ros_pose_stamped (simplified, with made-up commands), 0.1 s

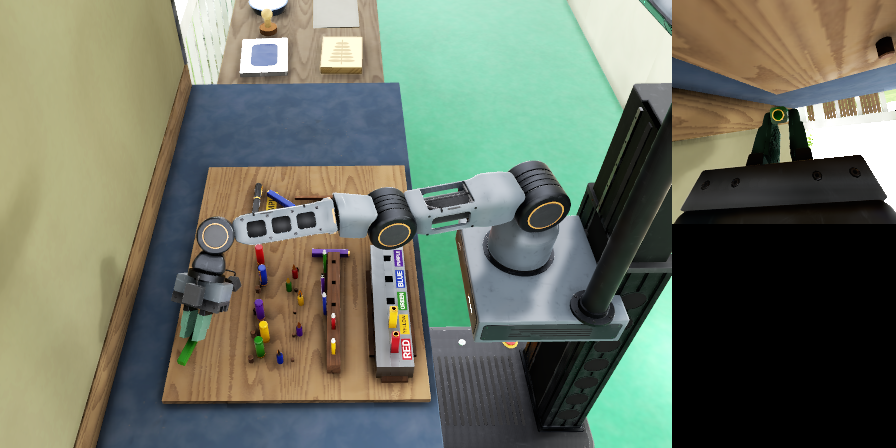R 742 269 84, 24 71 -67, -95 32 0, 14. Base. Camera 466 934 1088, 0 -68 -73, -100 0 -1
pose: {position: {x: 0.7419, y: 0.2693, z: 0.0835}, orientation: {x: -0.533, y: 0.741, z: 0.238, w: 0.333}}
gripper: {position: 0.0144}
base: {forward: 0.0000, left: 0.0000, turn_left: 0.000}

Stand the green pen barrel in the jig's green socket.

pose: {position: {x: 0.7362, y: 0.2665, z: 0.0906}, orientation: {x: -0.550, y: 0.734, z: 0.234, w: 0.322}}
gripper: {position: 0.0095}
